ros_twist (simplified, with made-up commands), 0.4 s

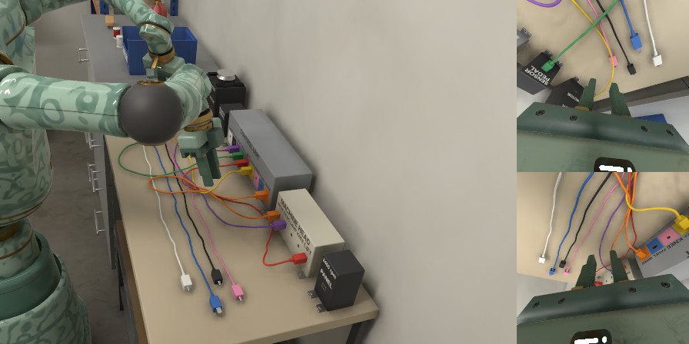R 487 -225 114, 24 -24 -94, 69 73 -1, 26. L 487 224 116, 24 23 -94, -71 70 -1, 26. Base. Camera 211 -1048 705, 36 76 -54, 93 -35 12

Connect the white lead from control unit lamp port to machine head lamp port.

right_twist: {linear: {x: -0.089, y: -0.168, z: -0.011}, angular: {x: -0.03, y: -0.03, z: -0.68}}
right_gripper: {position: 0.026}
left_twist: {linear: {x: -0.098, y: 0.064, z: -0.016}, angular: {x: -0.01, y: 0.01, z: 0.66}}
left_gripper: {position: 0.026}
cmd_vel: {linear: {x: 0.000, y: 0.000}, angular: {z: 0.000}}
